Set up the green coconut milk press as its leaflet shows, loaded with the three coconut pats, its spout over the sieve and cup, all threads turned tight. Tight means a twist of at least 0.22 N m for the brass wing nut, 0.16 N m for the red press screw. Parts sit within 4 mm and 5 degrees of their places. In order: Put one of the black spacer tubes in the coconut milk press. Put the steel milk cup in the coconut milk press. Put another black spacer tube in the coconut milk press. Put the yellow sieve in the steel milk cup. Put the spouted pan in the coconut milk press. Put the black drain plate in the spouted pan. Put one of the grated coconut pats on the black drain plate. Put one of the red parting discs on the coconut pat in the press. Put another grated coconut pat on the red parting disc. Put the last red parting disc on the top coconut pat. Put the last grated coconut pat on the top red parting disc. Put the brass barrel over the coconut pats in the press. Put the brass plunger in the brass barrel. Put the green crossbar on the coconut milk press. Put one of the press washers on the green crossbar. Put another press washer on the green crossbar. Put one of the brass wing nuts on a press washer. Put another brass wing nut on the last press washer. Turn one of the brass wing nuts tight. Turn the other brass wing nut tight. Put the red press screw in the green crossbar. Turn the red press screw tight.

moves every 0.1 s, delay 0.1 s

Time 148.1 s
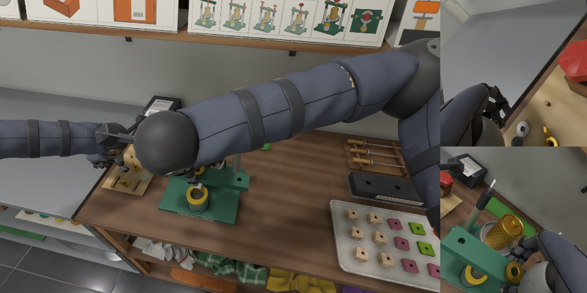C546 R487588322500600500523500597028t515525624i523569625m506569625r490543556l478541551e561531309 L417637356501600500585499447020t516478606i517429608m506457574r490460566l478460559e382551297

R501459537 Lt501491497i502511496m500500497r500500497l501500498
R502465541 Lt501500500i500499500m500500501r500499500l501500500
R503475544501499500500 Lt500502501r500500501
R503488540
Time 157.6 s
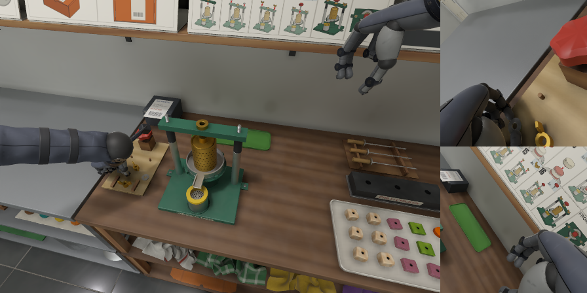C546 R559549338500600500477500597037t515521625i524573625m506572625r490540566l479539560e625534270 L416644356500600500585500447008t518470607i518437608m506457570r490460562l479460556e383555299

Lm500500497r500500497l500499498
L500499500
L501489501m500500497r500499498l500499498
L502477501e498489497
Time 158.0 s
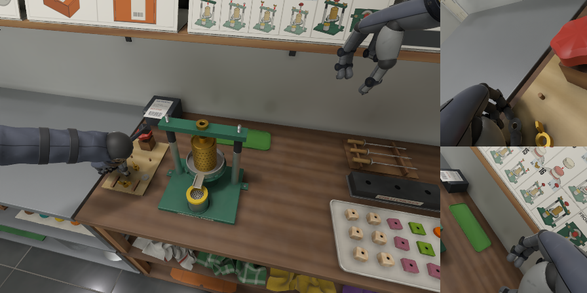C546 R559549338500600500477500597037t515521625i524573625m506572625r490540566l479539560e625534270 L417642356500600500585500447008t518470607i518437608m506457567r490460559l478459554e383554299

L507464501e498483497
L512456502m500499498r500499499e498482497
L517452501500501500500e501482499
L520453499500502500500e504480501
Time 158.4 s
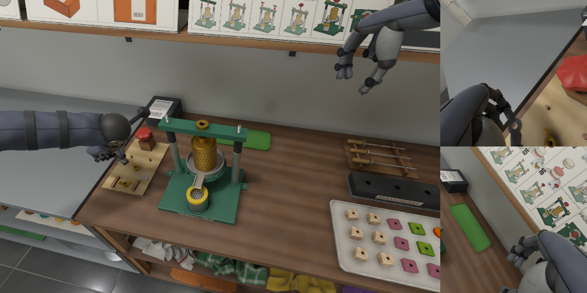C546 R559549338500600500477500597037t515521625i524573625m506572625r490540566l479539560e625534270 L421624357500600500584500446009t518470607i518437608m506456564r490459558l478459553e383547298

L523454497500502500500r499499499
L525455495500502500500
L527456494500502500500
L528457494499502500500
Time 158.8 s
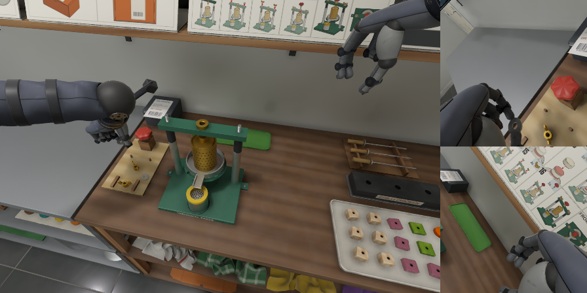C546 R559549338500600500477500597037t515521625i524573625m506572625r490540566l479539560e625534270 L432604355500600501583501444009t518470607i518437608m506456564r490458557l478459553e386539299

L530458495499503500500e516478509
L532460495500503500500e519477510
L535463495500503500500e523476511
L538467496500504500500e529471510
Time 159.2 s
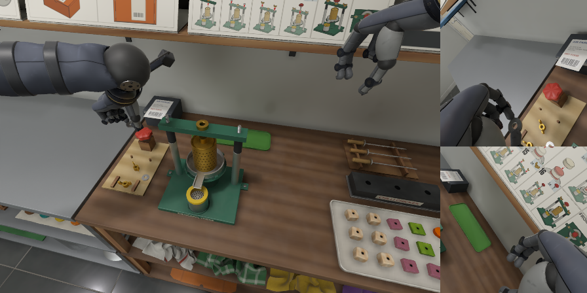C546 R559549338500600500477500597037t515521625i524573625m506572625r490540566l479539560e625534270 L446587352500600501580500440009t518470607i518437608m506456564r490458557l478459553e394529304

L542474499500504500500e533472511
L542482502499504500500e535476512
L534494503499505500500e530481508
L523503503500504500500e520490506
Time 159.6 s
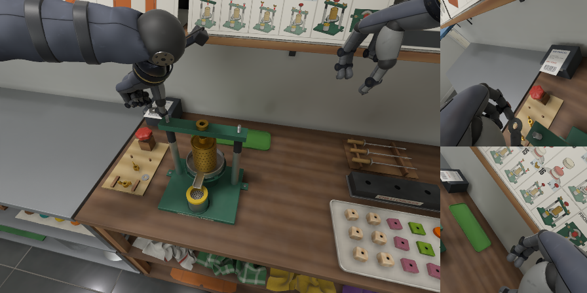C546 R559549338500600500477500597037t515521625i524573625m506572625r490540566l479539560e624534270 L463579353499600500576500435009t518470607i518437608m506456564r490458557l478459553e408518308

L511504501
L503501501500501499500
L499500500
hold
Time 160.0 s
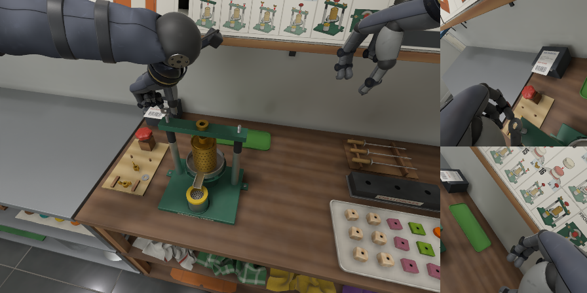C546 R559549338500600500477500597037t515521625i524573625m506572625r490540566l479539560e625534270 L466580353500600500574500433009t518470607i518437608m506456564r490458557l478459553e410518309

L500501500
L501504499
L500508499
L500508499
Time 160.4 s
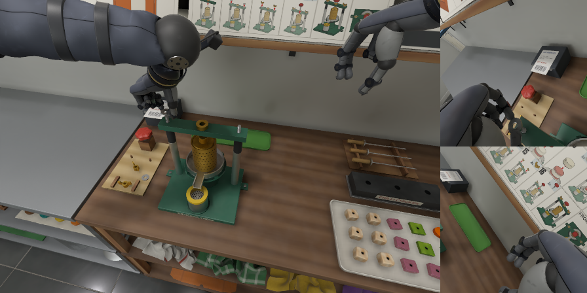C546 R559549338500600500477500597037t515521625i524573625m506572625r490540566l479539560e625534270 L466582353500600500574500433009t518470607i518437608m506456564r490458557l478459553e410519309

L500507499
L500507500
L500508500
L500508500
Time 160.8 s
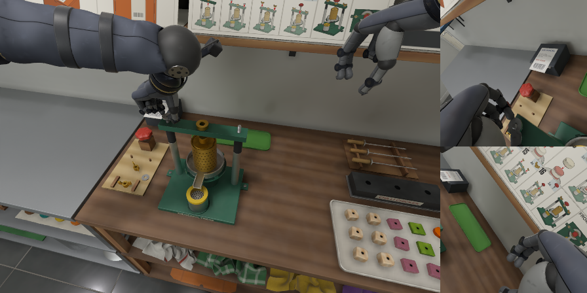C546 R559549338500600500477500597037t515521625i524573625m506572625r490540566l479539560e625534270 L466585353500600500574500433009t518470607i518437608m506456564r490458557l478459553e410520310

L500508500t500498499i501504498
L500505500t500499500i500502500
Lt500501500i500499500
Lt500503500i500497500
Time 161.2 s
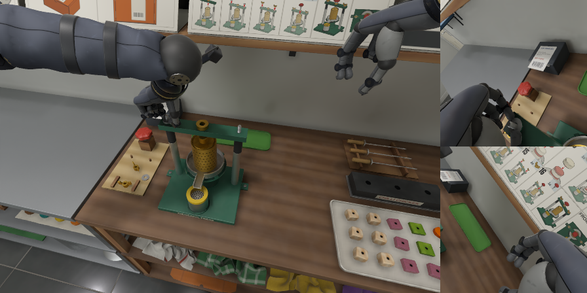C546 R559549338500600500477500597037t515521625i524573625m506572625r490540566l479539560e625534270 L466588353500600500574500433009t518470607i518437608m506456564r490458557l478459553e411521311

Lt500504500i500496500
Li499495500m500501504r500501502l500501502
Lm500500506r500501504l500501504
Lm500500506
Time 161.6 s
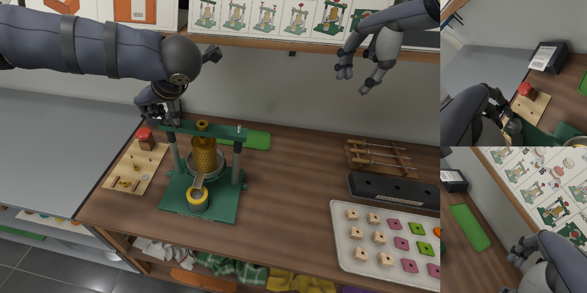C546 R559549338500600500477500597037t515521625i524573625m506572625r490540566l479539560e625534270 L466588353500600500574500433015t518474607i517432608m506456568r490459559l478460554e411521311

Lt499500499m500500506l500500503
Li500500499r500500502l501500502
hold
Lm500500501r500500502l501500502
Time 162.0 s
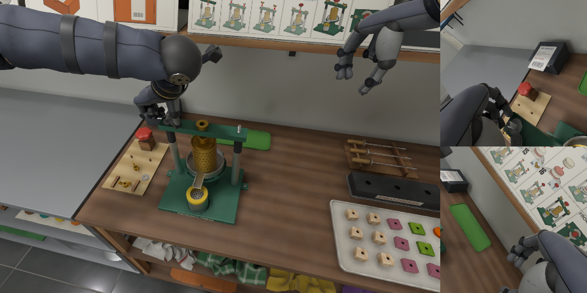C546 R559549338500600500477500597037t515521625i524573625m506572625r490540566l479539560e625534270 L466588353500600500574500433015t517474606i517432607m506457574r490459563l479460558e411521311

Lr500500502
L500498500r500500502
L500489500r500500502l500501501
L498480499
L489480495500505500500r500501501e486490487
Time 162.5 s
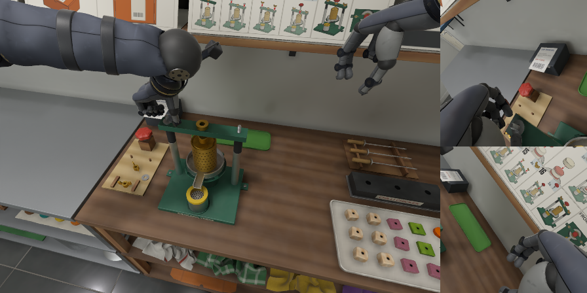C546 R559549338500600500477500597037t515521625i524573625m506572625r490540566l479539560e625534270 L466583353500600500574500433015t517474606i517432607m506457574r490459565l478461560e410520310

L478487492500510500500t500501500i500499500
L470506491500514500500
L467527492500517500500
L472542495500519500500
